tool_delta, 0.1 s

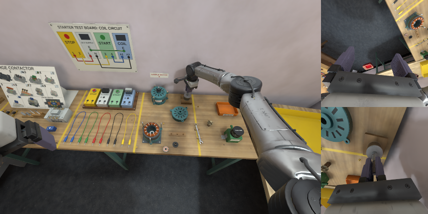R 197 647 615, 0 100 0, -32 0 95, 9. L -288 271 71, 0 100 0, 80 0 60, 94. Base. Camera 764, 0 81 59, 100 0 0

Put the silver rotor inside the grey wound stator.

R500500493500500500491 L500500500 B500500500
